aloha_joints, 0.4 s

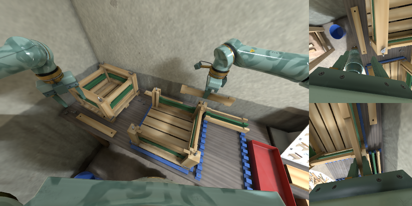R joints 97 44 -98 94 -120 102 -51, 500 -235 1054, 0 0 -100, 94 -35 0, 12. L joints 93 74 -87 111 127 -113 -64, 409 382 1082, 0 0 -100, 66 -75 0, 66. Torso joints 400. Base. Camera 123 4 1432, 64 3 -77, 5 -100 0
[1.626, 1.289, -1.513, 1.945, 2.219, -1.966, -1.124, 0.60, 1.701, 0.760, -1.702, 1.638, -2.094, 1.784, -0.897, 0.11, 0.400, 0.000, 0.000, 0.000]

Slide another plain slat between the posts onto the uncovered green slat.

[1.626, 1.289, -1.513, 1.945, 2.219, -1.965, -1.125, 0.60, 1.678, 0.479, -1.682, 1.415, -2.085, 1.783, -0.838, 0.00, 0.400, 0.000, 0.000, 0.000]
